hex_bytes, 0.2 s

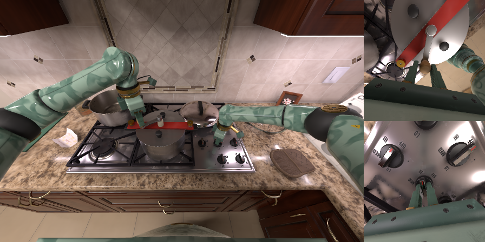R 203 561 401, -1 100 0, -51 0 -86, 13. L -165 335 341, 0 100 0, 50 -1 -86, 31. Base. Head 0 45. Camera 596, 0 71 71, 100 0 0

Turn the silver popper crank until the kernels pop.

800800800800800800FFF7FF8367FE800804734B7A800800800800800
